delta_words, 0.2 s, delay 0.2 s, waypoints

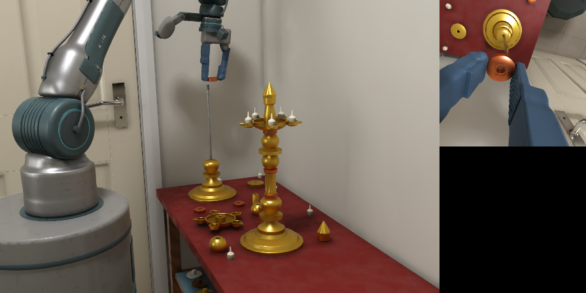R -43 142 1574, -11 99 -2, -96 -11 -26, 32. Base. Camera 520, -1 22 97, 100 3 0

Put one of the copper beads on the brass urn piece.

R left 15 down 6 away 1 tipnear 1 close 8 B500500500
